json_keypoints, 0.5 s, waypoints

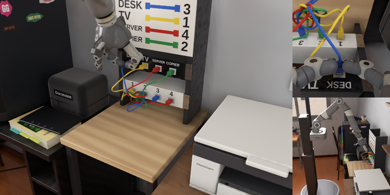R 647 -185 187, 45 0 -89, 0 100 0, 7, tips 0 -18 158, 30 95 177, 0 12 161, -30 94 176. Camera -58 -725 495, 76 49 -44, 54 -84 0
{"arm": {"points": [593.6, -185.4, 294.4, 647.3, -198.1, 187.1, 647.3, -171.6, 187.2], "thumb": [0.0, -17.9, 158.4], "index": [30.3, 94.7, 176.7], "middle": [0.0, 12.0, 160.6], "ring": [-30.3, 93.9, 176.5]}}

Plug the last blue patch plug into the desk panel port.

{"arm": {"points": [602.8, -179.9, 294.5, 656.5, -193.9, 187.6, 656.4, -173.9, 186.9], "thumb": [0.0, -5.9, 151.4], "index": [30.3, 94.5, 176.8], "middle": [0.0, -6.1, 149.4], "ring": [-30.3, 94.9, 176.5]}}
